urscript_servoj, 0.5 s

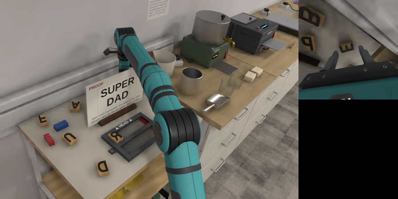R joints 23 39 52 -2 84 107, 959 -394 53, 5 -6 -100, 76 -65 7, 64. Camera 149 295 759, 53 -59 -61, -68 -73 11
servoj([0.4052, 0.6873, 0.9077, -0.0381, 1.4743, 1.8734])
rq_move(107)

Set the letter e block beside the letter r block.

servoj([0.4056, 0.6785, 0.9619, -0.0303, 1.4274, 1.8354])
